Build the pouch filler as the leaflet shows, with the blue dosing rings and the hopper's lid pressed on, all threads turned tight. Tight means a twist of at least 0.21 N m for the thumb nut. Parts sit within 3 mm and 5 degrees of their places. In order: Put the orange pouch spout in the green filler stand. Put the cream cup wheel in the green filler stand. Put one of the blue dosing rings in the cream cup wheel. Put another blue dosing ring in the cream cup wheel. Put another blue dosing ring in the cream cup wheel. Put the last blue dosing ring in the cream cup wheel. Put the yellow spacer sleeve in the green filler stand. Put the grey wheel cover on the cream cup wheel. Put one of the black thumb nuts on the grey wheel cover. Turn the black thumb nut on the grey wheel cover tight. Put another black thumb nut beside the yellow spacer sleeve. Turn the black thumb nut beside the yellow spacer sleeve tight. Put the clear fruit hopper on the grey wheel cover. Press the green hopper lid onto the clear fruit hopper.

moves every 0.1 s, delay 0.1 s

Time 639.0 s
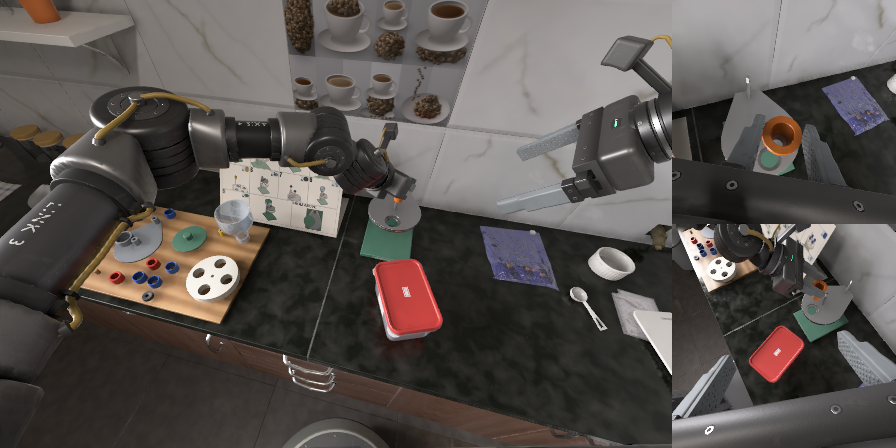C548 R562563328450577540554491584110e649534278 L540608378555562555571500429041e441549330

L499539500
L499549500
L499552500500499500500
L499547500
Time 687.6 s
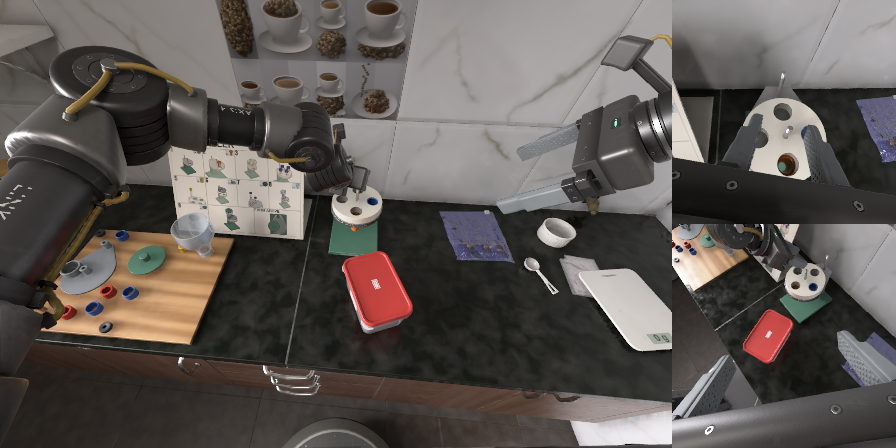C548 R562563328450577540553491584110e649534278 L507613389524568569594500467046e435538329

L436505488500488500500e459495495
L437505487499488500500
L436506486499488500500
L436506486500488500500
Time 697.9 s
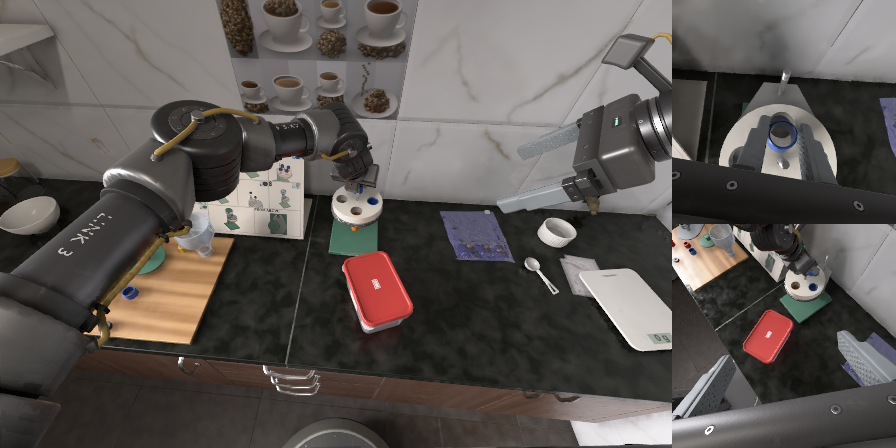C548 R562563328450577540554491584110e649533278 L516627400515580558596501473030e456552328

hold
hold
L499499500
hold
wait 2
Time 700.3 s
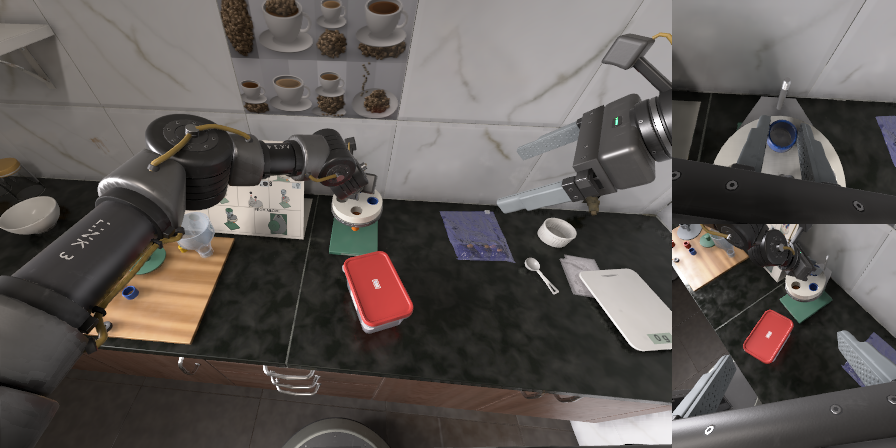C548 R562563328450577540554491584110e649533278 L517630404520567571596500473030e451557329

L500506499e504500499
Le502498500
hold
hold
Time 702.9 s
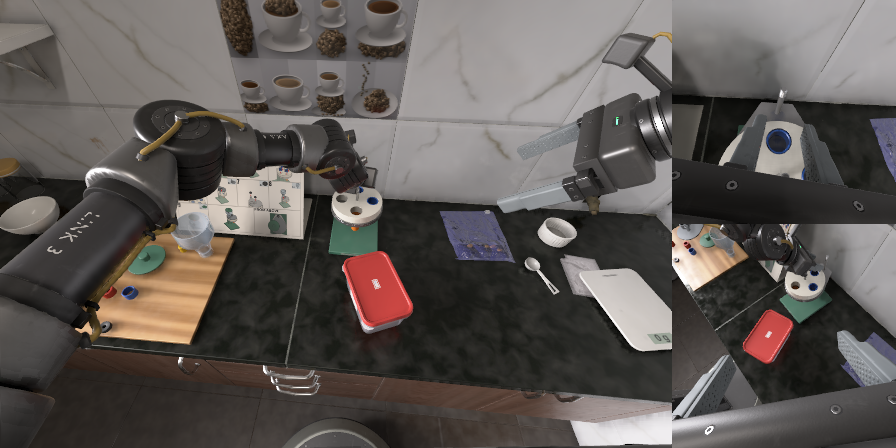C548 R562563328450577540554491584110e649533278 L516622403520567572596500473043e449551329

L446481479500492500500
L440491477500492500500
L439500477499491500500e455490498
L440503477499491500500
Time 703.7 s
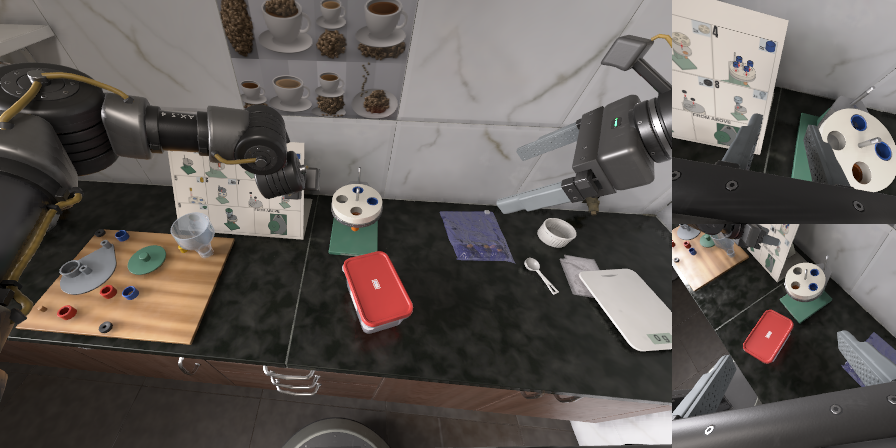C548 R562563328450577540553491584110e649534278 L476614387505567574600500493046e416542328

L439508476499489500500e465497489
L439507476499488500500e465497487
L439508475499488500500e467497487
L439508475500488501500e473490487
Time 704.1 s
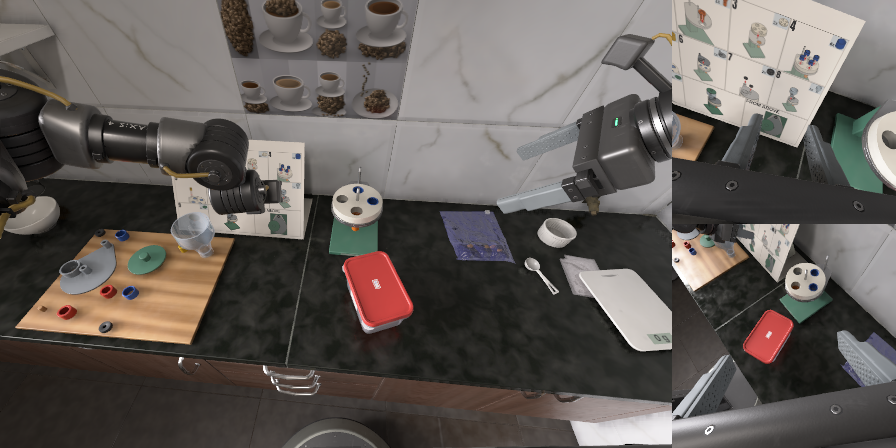C548 R562563328450577540554491584110e649533278 L453616378495567574600500507046e402541323

L439509475500488501500e474488486
L439509476500487501500
L438510475499487500500
L438510475499487500500e469502482
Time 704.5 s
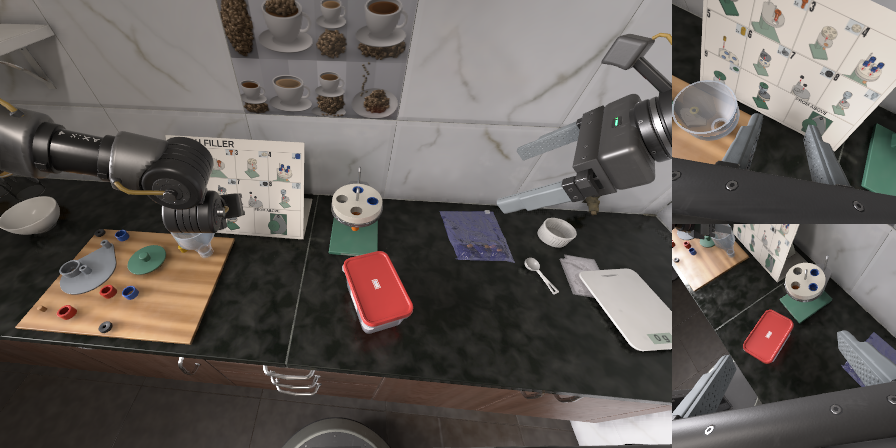C548 R562563328450577540554491584110e649533278 L431619369483567573598500522046e391538318

L439510475499487500500e472495481
L440510475500486500500e474496481
L440511475500486500500e470500477
L442514475500486500500e467510474
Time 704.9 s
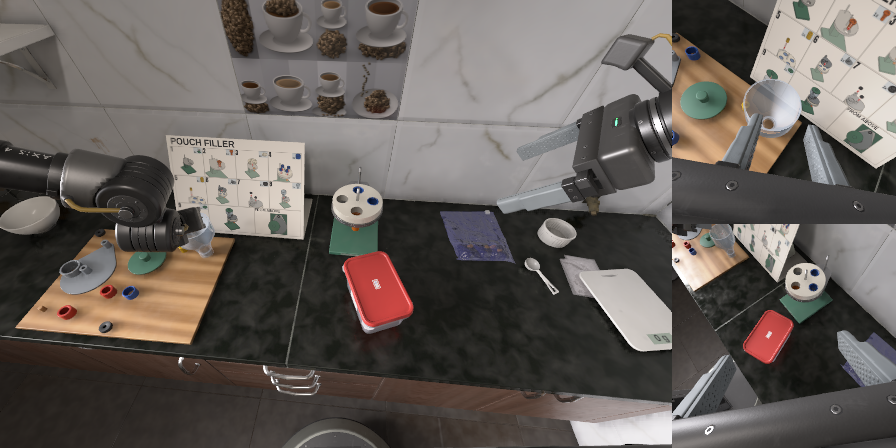C548 R562563328450577540554491584110e649534278 L408623360472567568592500539046e379538310

L444521477499487500500e465520472
L447530477499488500500e464529468
L450537480500489500500e464537465
L454541480500490500500e466544458
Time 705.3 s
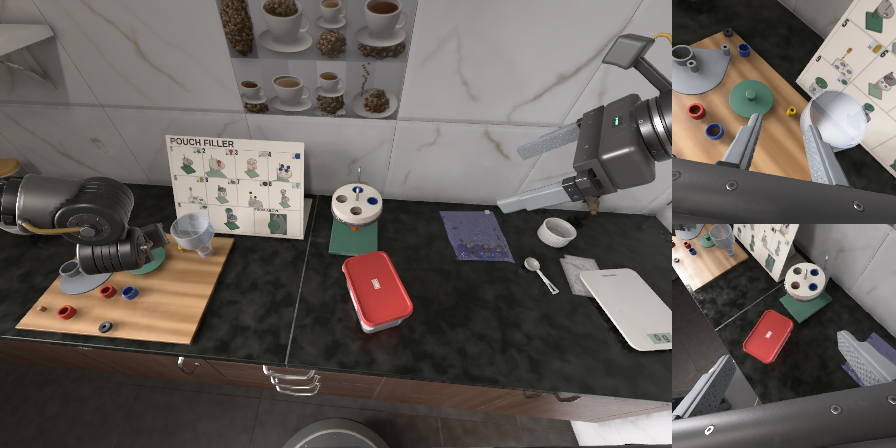C548 R562563328450577540554491584110e649533278 L386631351460568562584500554046e366544300

L456544481500490501500e470543459
L459543482500491501500
L464543484500492500500e483525469
L471540487501494499500e488521474
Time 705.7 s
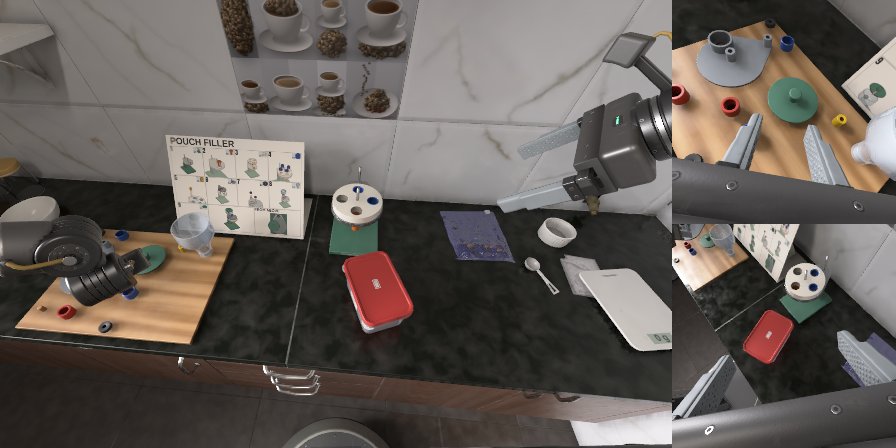C548 R562563328450577540554491584110e649533278 L369647343452568556576501565046e355559285

L481532492501496499500e495517484
L491523496501498500500
L498512499
hold
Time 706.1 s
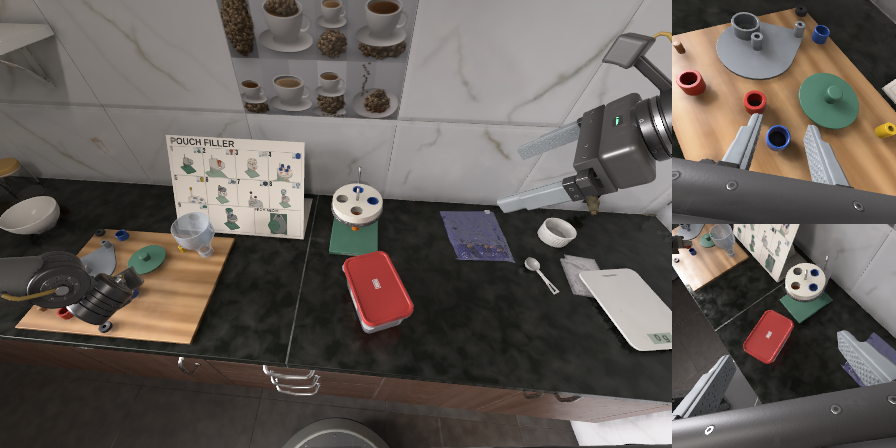C548 R562563328450577540554491584110e649533278 L361660340448567553571500570046e352566279

hold
hold
hold
L499504502
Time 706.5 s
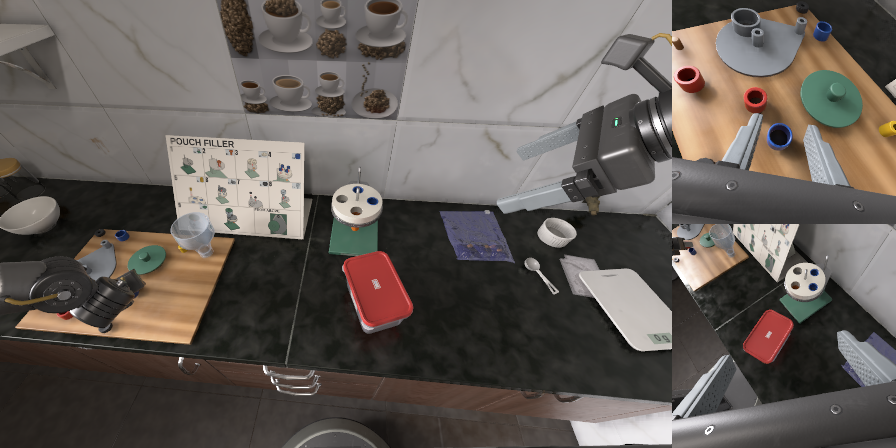C548 R562563328450577540554491584110e649533278 L360661339448567553572500570046e352566279

L497509504e501506500
L497515504e502510500
L497518503e503512501
L498516501
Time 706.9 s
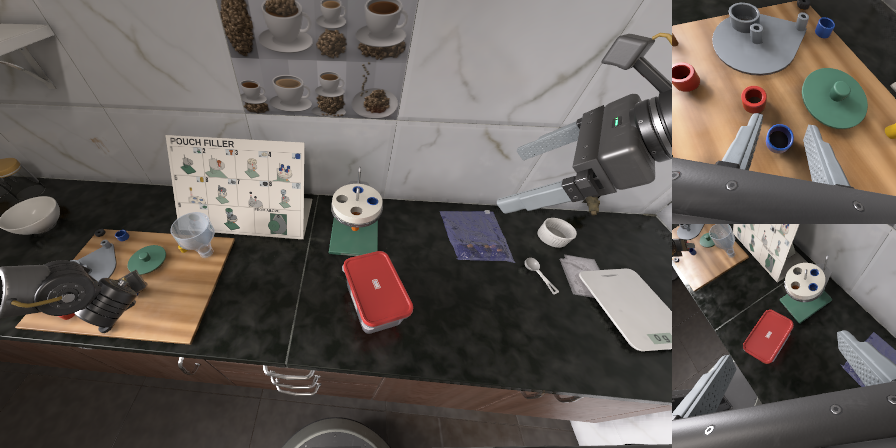C548 R562563328450577540554491584110e649534278 L359665341448567553571500570046e353568279

L500512500
L501506500
hold
L500500500
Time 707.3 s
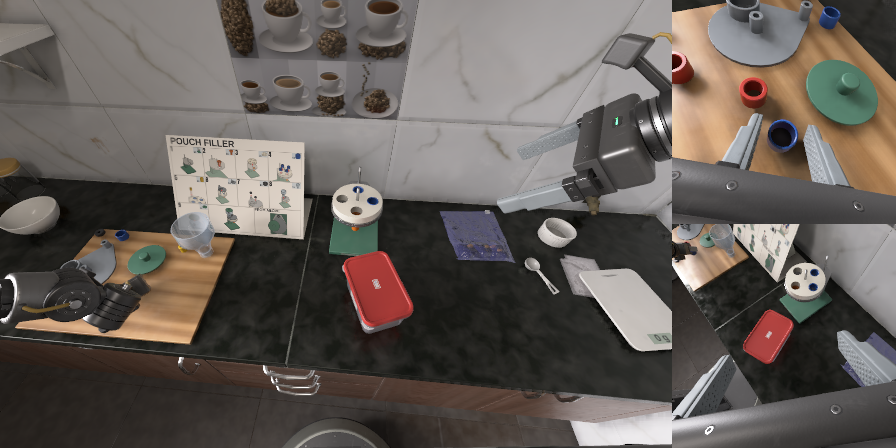C548 R562563328450577540554491584110e649533278 L359669341448567553572500570046e354571280

L500500500500500500460
L500500500500500500460
L500500500500500500460
L500499500500500500469
hold
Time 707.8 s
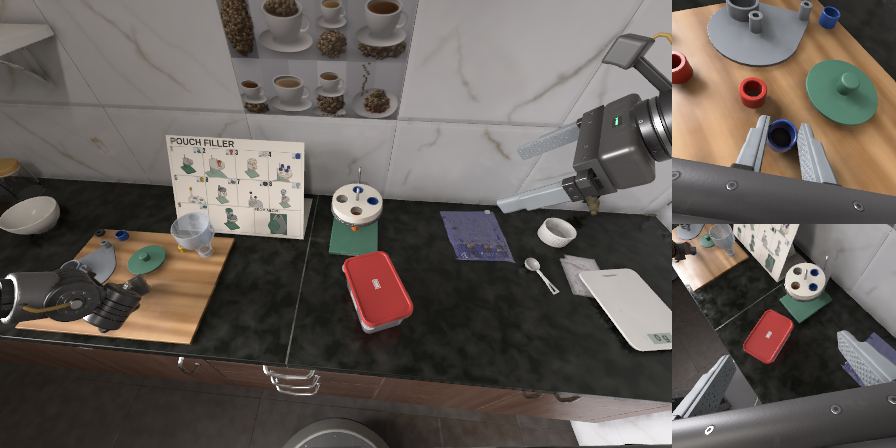C548 R562563328450577540554491584110e649533278 L359669341448567553572500570030e354571280

hold
hold
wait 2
L502487502
L506472505499502500500
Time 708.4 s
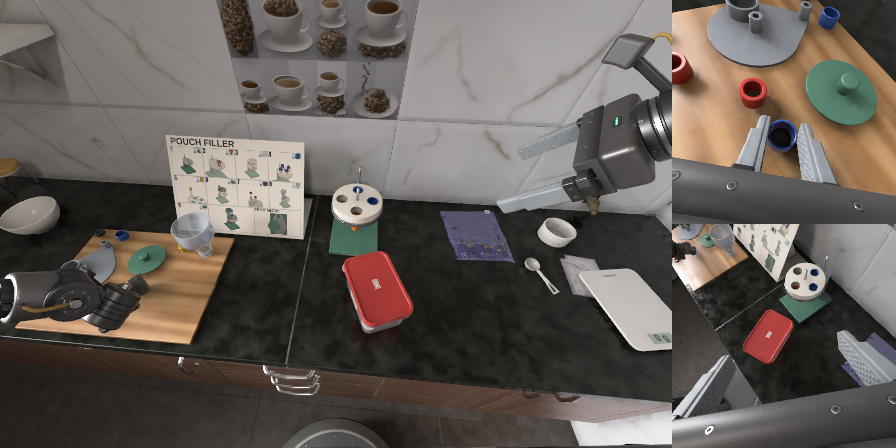C548 R562563328450577540554491584110e649533278 L360668341448567553572500570030e354570280

L514457512499504499500
L522451518499507499500
L527449523499508499500
L530450525499509500500e507480517
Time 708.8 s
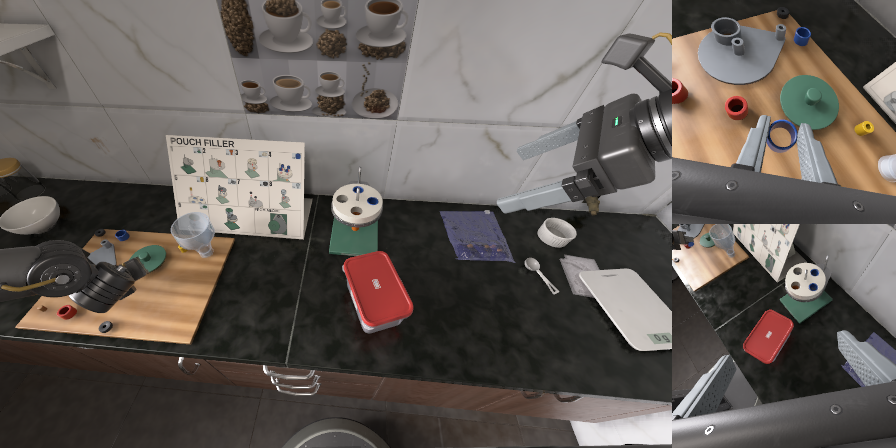C548 R562563328450577540554491584110e649533278 L365653346453568556576500565030e352565279

L532450526499509500500e511477523
L533451526499509500500e513476525
L535452527499510499500e513476523
L538455527498511499500
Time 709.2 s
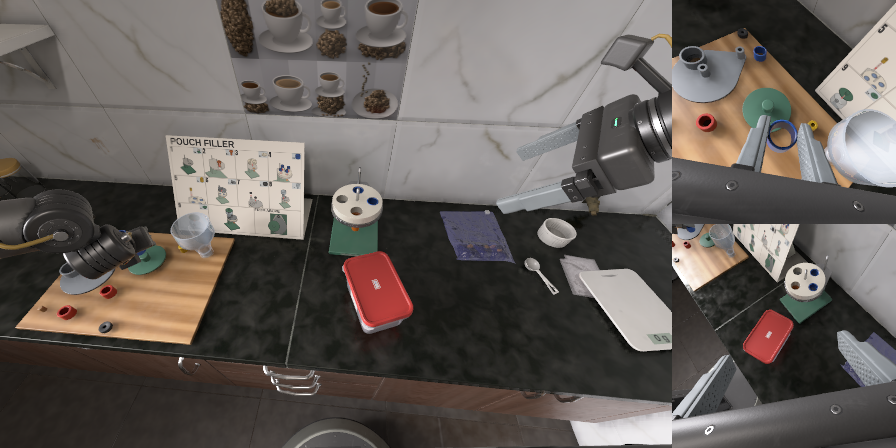C548 R562563328450577540554491584110e649533278 L379632357462570561584500554030e356555287

L542461529498512499500
L548468530498513500500
L552477531498513500500
L555481531498514499500
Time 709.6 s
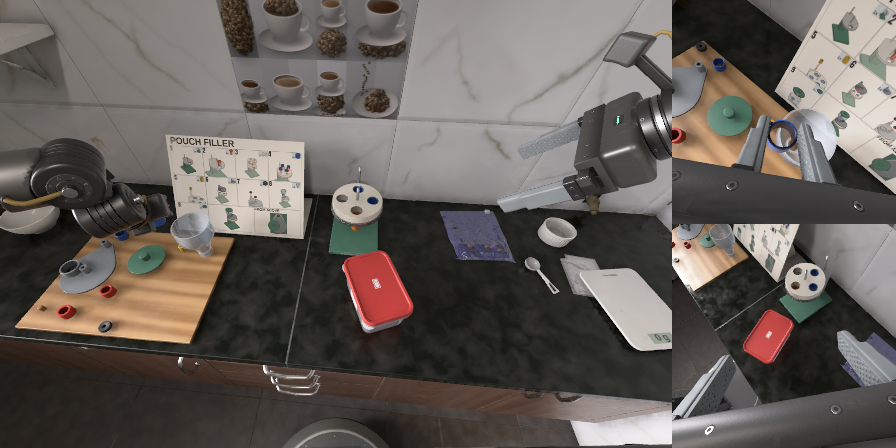C548 R562562328450577540554491584110e649533278 L394620366471571564591500541030e361549295

L556484530498515499500e527488528
L557484528498515499500
L558484526498515499500
L559485523498514499500
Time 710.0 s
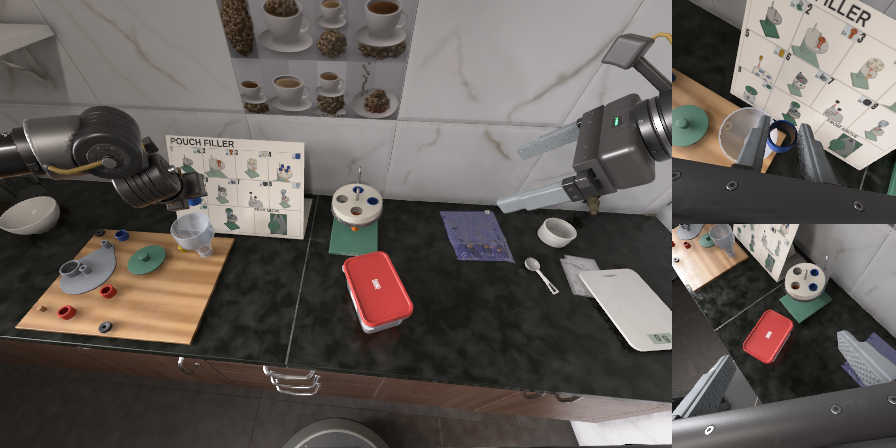C548 R562563328450577540554491584110e649533278 L415614378484573566597501523030e372545305

L560485522498514499500
L561486521498514500500
L561486519498514500500e536491521
L561486516498514500500e538490520
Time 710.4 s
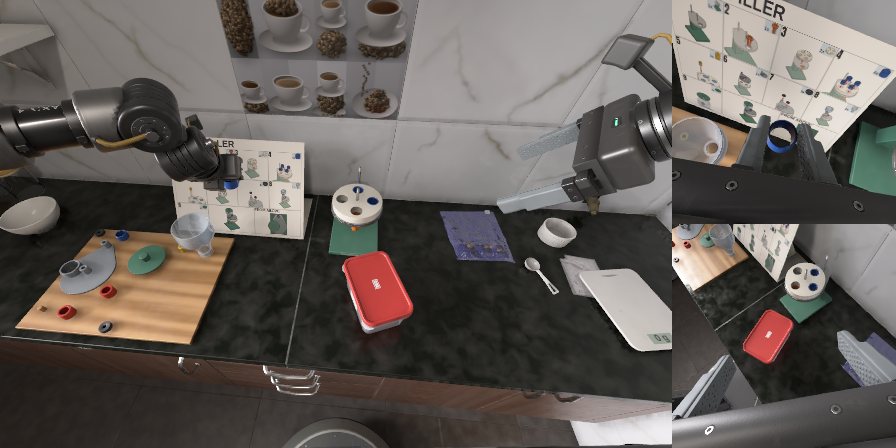C548 R562563328450577540554491584110e649533278 L438608386496576565600501505030e384542315

L562486514498514499500e538490518
L563487512498514499500
L563488510498514500500
L563489509498514500500
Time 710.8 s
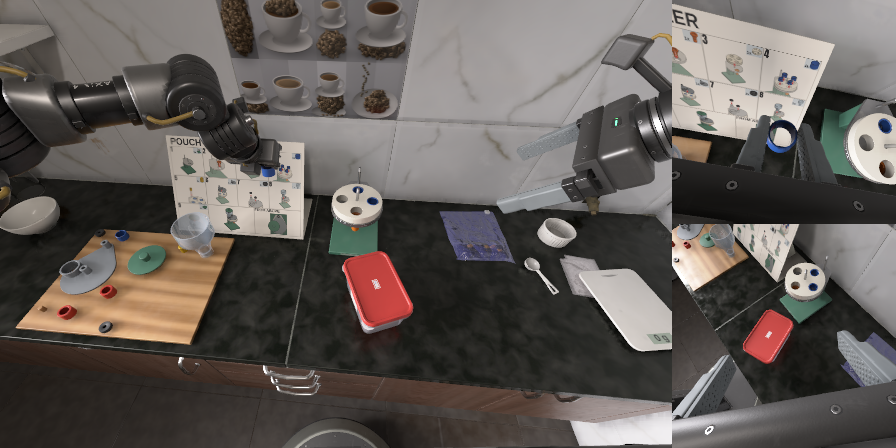C548 R562563328450577540554491584110e649533278 L462603392509577563599500486030e399539322

L563489507498513500500
L563490505498513500500
L565493503499513501500
L563496502499513501500
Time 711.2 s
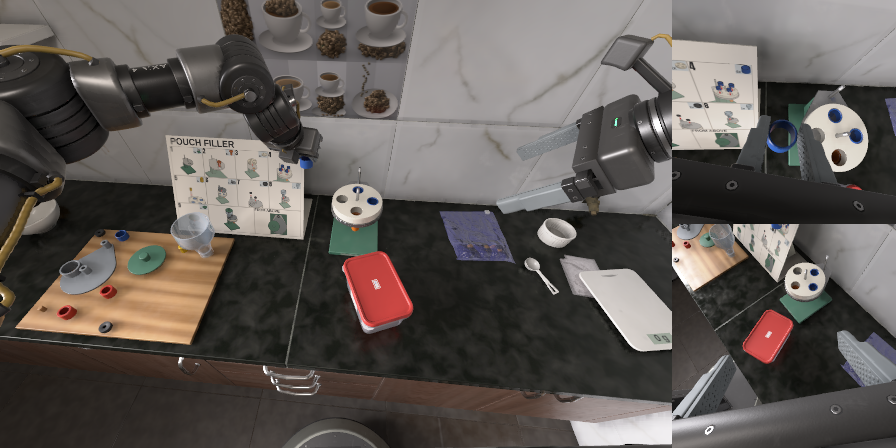C548 R562563328450577540554491584110e649533278 L486600394519579558595500469030e416537327

L553504500499511501500
L539509499499508500500
L522510499
hold
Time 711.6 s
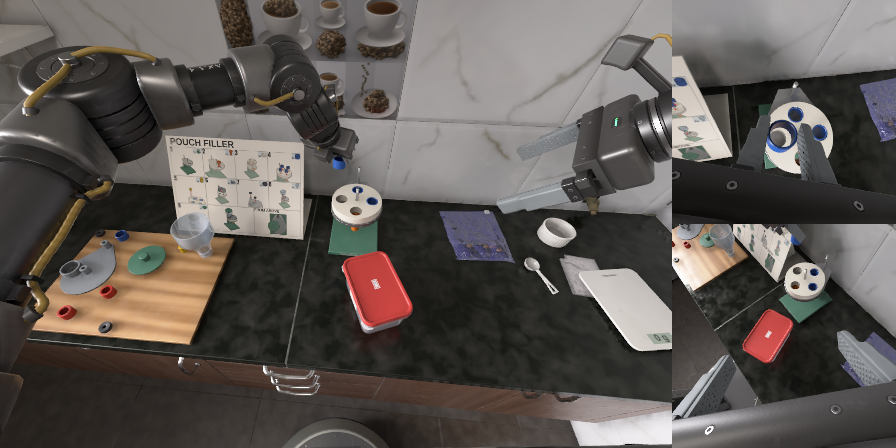C548 R562563328450577540554491584110e648533278 L504601394525580554590501457030e432538329

hold
hold
hold
R501502500 L500501500
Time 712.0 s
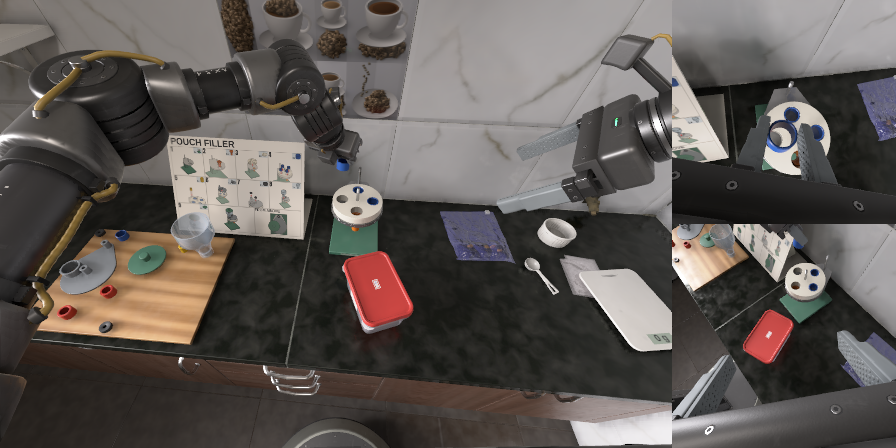C548 R562563328450577540554491584110e649533278 L506602394526580554590500457030e434539329

R500508500e500508500 L500507500e501503499
R500516500e500516500 L499516500e501512499
R499524500e500524500 L499524500e501522500
R500528500e501527500 L500529500e500528501
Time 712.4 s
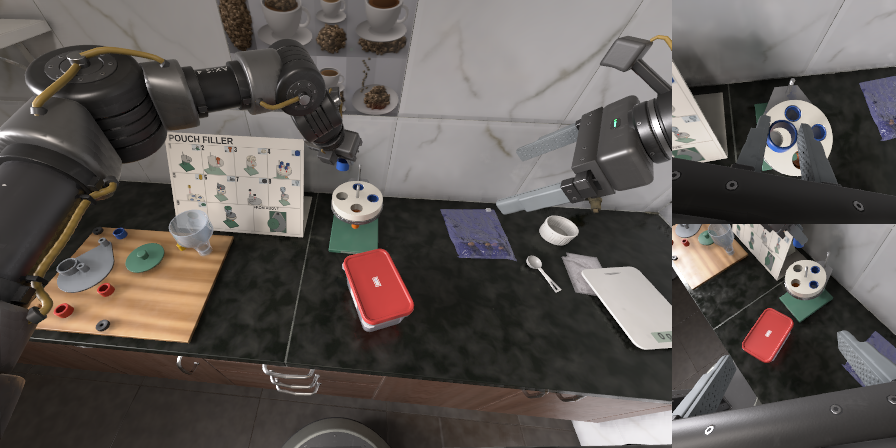C548 R562563328450577540554491584110e649532278 L505602394526580554590500457030e434537329

R500528500e501526500 L500528500e500527501
R500524500e501523500 L500524500e500523500
R500521500e500521500 L500520500e500521500
R500521499e500521500 L500521499e500521500
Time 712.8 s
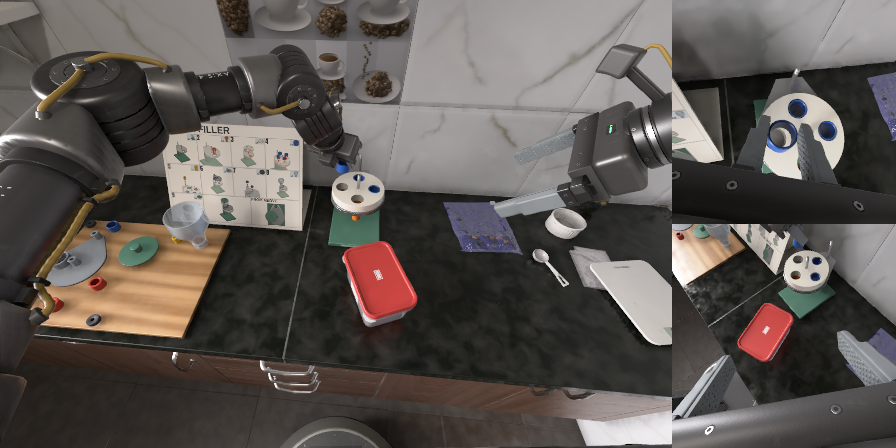C548 R562565328450577540554491584110e649535278 L505604394526580554590500457030e434539329

R500518499e500519500 L500519500e500519500
R500518500e500518500 L500518500e500518500
R500517500e500517500 L500517500e501518499
R499515500e499517500 L500514500e500517499
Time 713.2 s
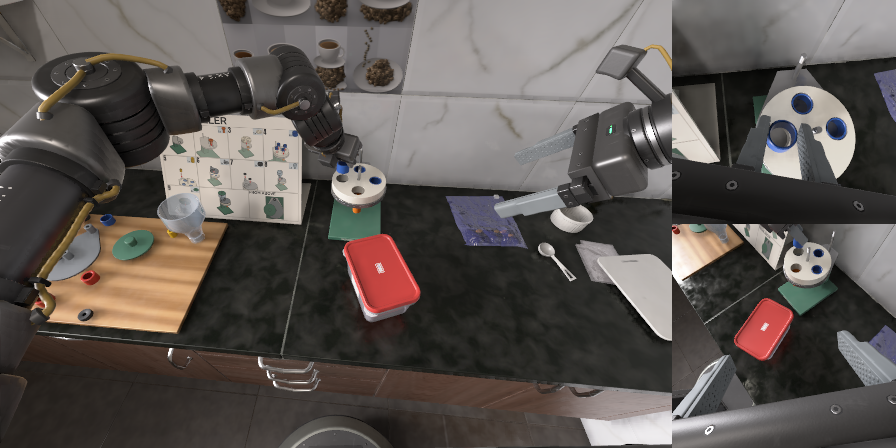C548 R563565328450577540554491584110e649534278 L506604394526580554590500457030e434539329

Re499512501 L499508500
R499502500
hold
R500501499
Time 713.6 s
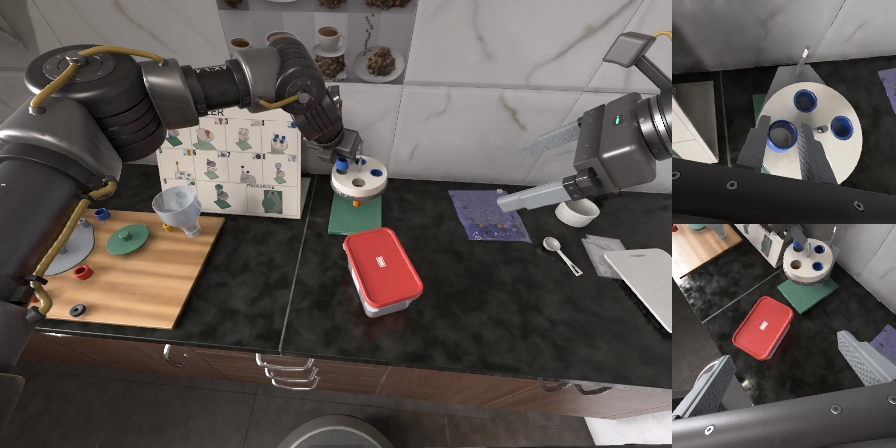C548 R562562328450577540554491584110e649533278 L505602394526580554590500457030e434538329

hold
hold
L500502500
L500504500499501500500
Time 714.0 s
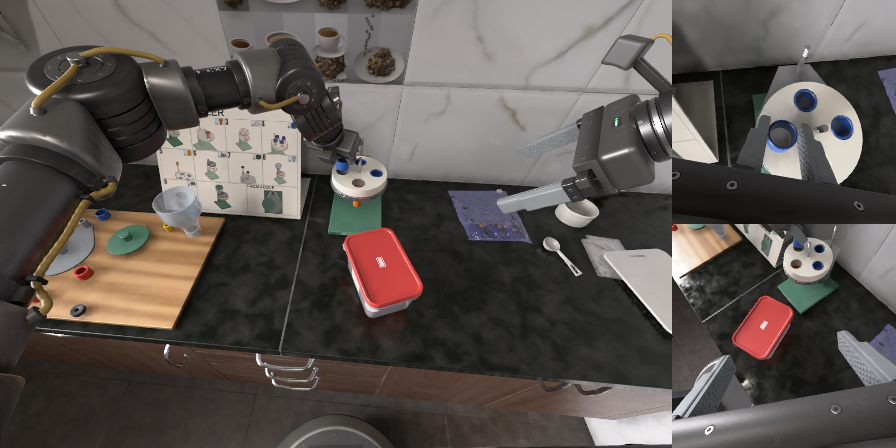C548 R562563328450577540554491584110e649534278 L505602395526580554590500457030e434538329

L500506500
L500506500
L500506500
L500503501503500499500
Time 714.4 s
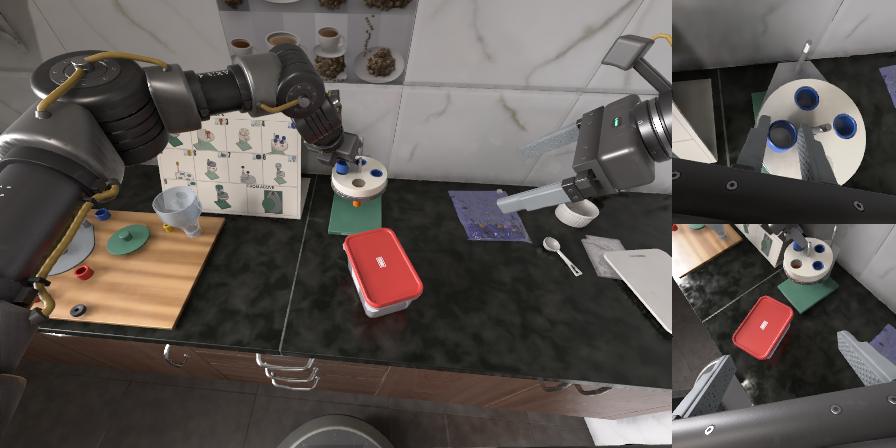C548 R562563328450577540554491584110e649534278 L506604395526581553590500456030e434539329

L500502501507500497500
L499501500511500495500
L499501498512500494500
L498502497511500494500
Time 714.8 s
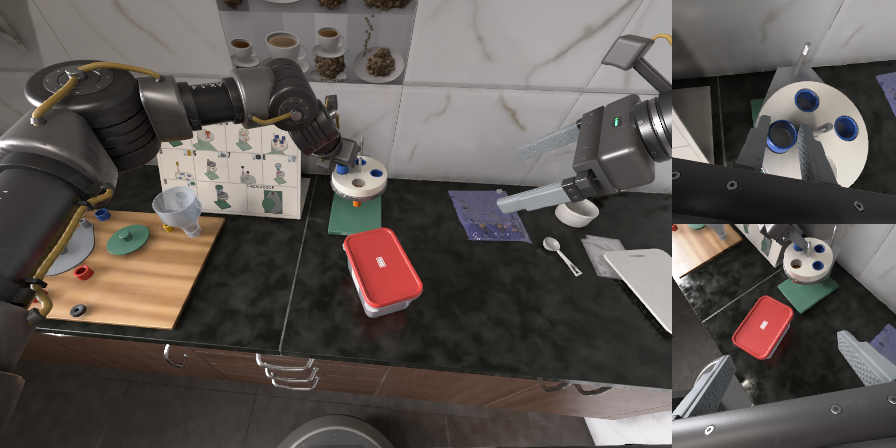C548 R562563328450577540554491584110e649534278 L505605395529574560590501456030e430541329

L499503498
L500506499
L500506499
L500506499
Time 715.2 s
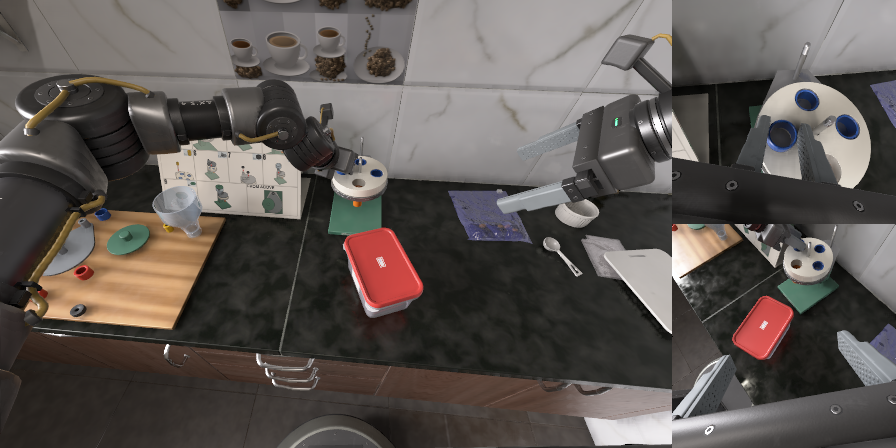C548 R562563328450577540554491584110e649534278 L505606394532568566590500456030e425545329

hold
hold
L500500500
hold
hold
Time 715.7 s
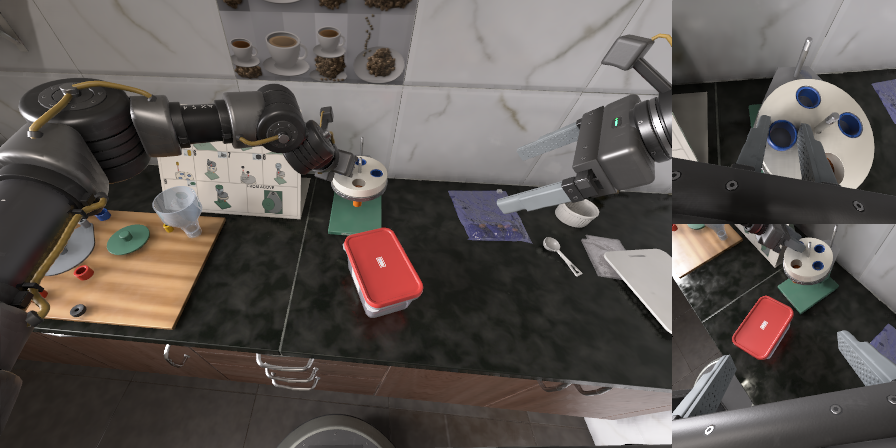C548 R562563328450577540554491584110e649534278 L505608394532568566590500456030e425546329

L500500500500500500510
L500500500500500500508
hold
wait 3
L499493500
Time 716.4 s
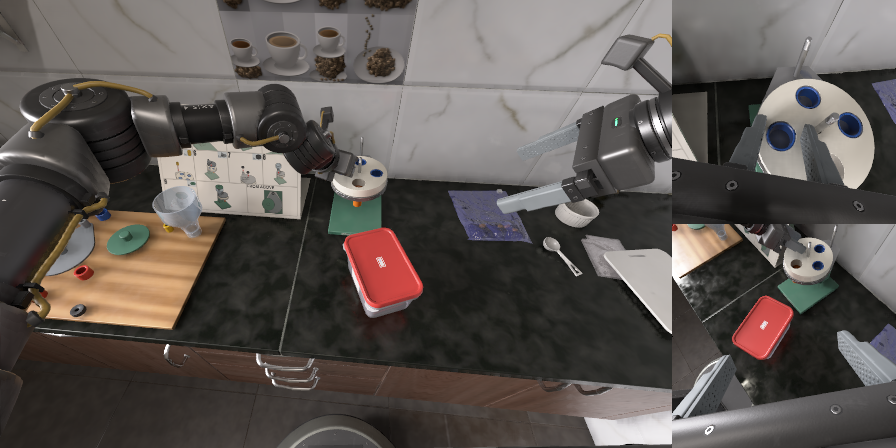C548 R562563328450577540554491584110e649534278 L505608394532568566590500456038e425546329

L499484500
L497469500
L492460499501499500508
L473465499501495500500
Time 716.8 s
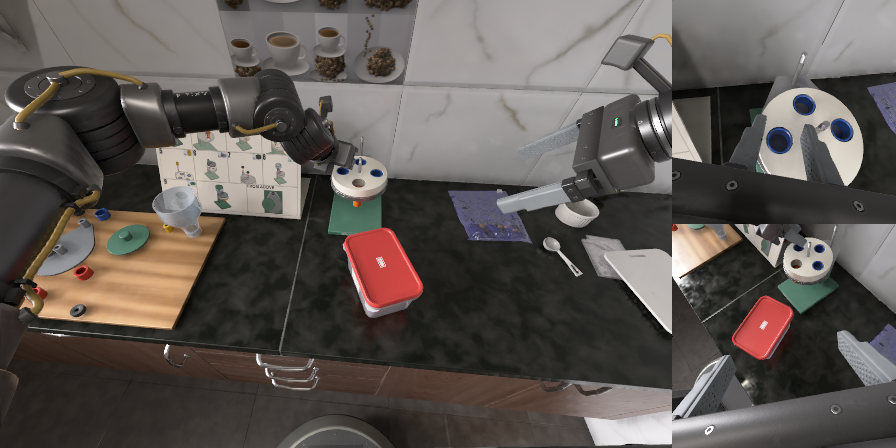C548 R562563328450577540554491584110e649534278 L504598394532568566590500456038e424540329

L452476499501491499500
L437490500500488499500
L433497500500487499500e459493489
L434501500501487500500
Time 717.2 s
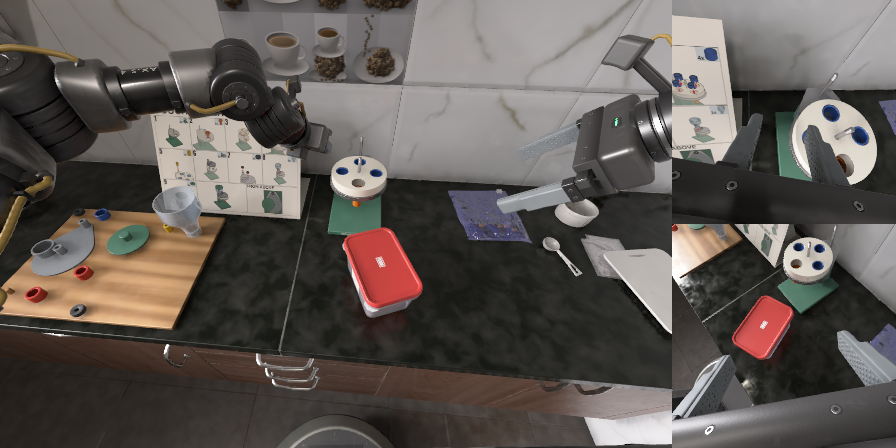C548 R562563328450577540553491584110e649534278 L487592394525567570594499467046e413536326

L435502500501487500500
L435504499501486500500
L434504499501486500500
L434505499501486500500
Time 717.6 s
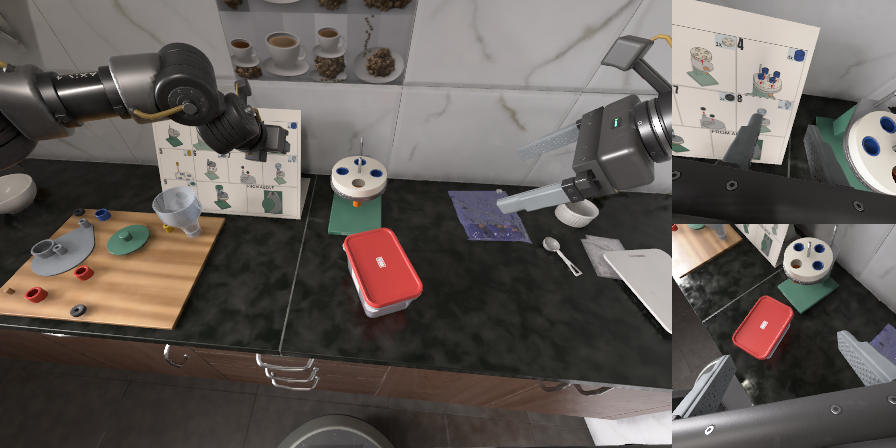C548 R562563328450577540554491584110e649534278 L462593394512566574599499484046e398536321

L433505500501486501500
L435506499501486500500e470500482
L435505499501486501500e471500481
L435505498501486500500
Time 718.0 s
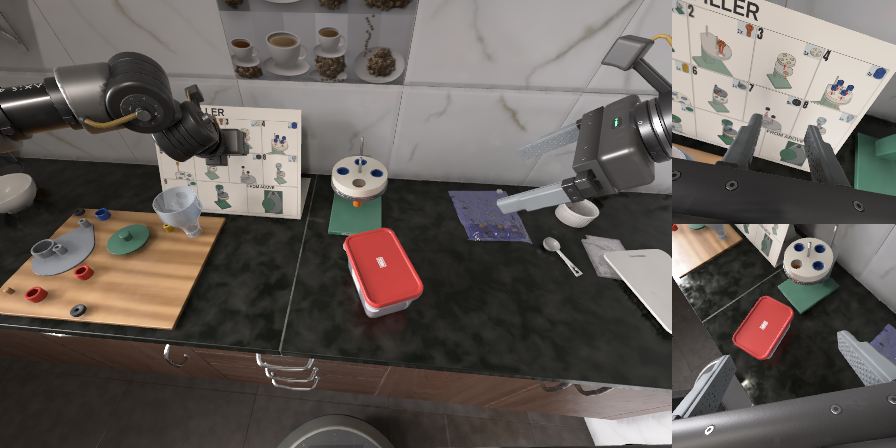C548 R562563328450577540554491584110e649533278 L437595393498565576600500502046e385537314

L434506498501486500500
L433507498501486500500
L433508498501486501500
L435508498501486501500
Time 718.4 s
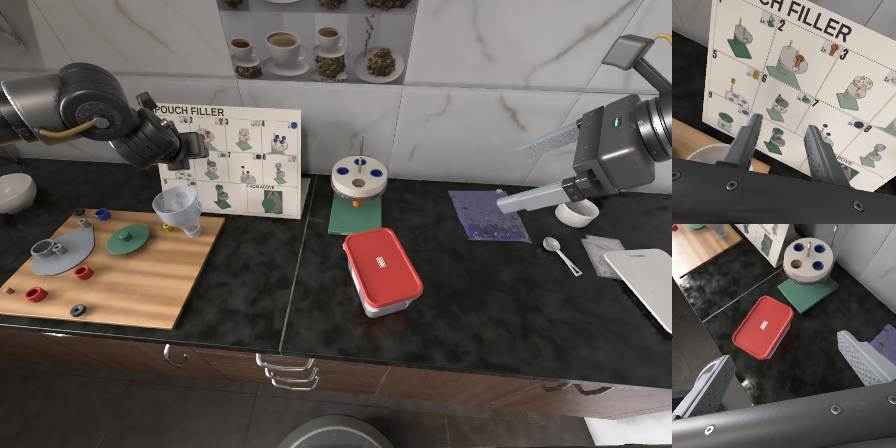C548 R562563328450577540554491584110e649534278 L412597393485564575598499520046e374540306

L435508498501487501500e479505480
L436509498501487500500
L436510498501487500500
L436515497501487500500
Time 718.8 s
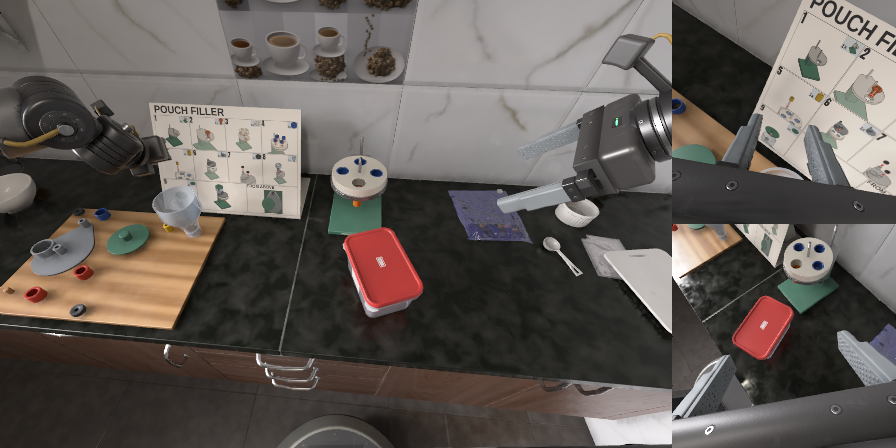C548 R562563328450577540554491584110e649534278 L387600392471563572593500537046e365542299

L437519497501487501500
L439524497501488501500
L441527498501489501500
L444531498501489501500e495513494
